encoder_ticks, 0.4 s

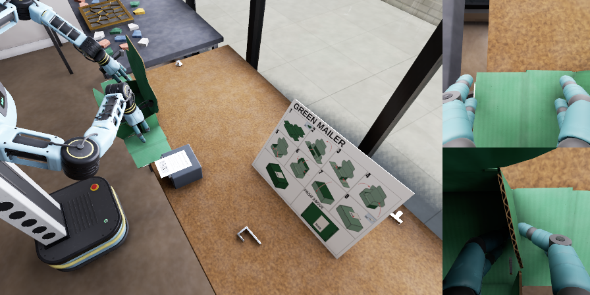R joints 64 38 -81 100 61 -81 153, 488 -130 801, 16 1 -99, -3 -100 -2, 0, tips 17 -4 129, 19 8 130, -19 49 131, -19 -28 132. L joints 97 49 -121 106 -120 53 -19, 530 223 813, 42 1 -91, 0 -100 -2, 112, tips 18 66 131, 19 -66 131, -19 -66 131, -19 65 131. Torso joints 654. Base. Camera 398 -933 1629, 31 53 -79, 86 -51 -1
2781,2484,1128,3182,2747,1124,3789,0,17,-4,129,19,8,130,-19,49,131,-19,-28,132,3146,2611,666,3258,682,2652,1826,112,18,66,131,19,-66,131,-19,-66,131,-19,65,131,654,0,0,2048

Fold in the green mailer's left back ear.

2776,2470,1118,3153,2740,1128,3780,0,18,13,120,19,-29,102,-19,49,131,-19,-25,133,3112,2549,670,3329,526,2688,2019,112,18,66,131,19,-66,131,-19,-66,131,-19,66,131,652,0,0,2048
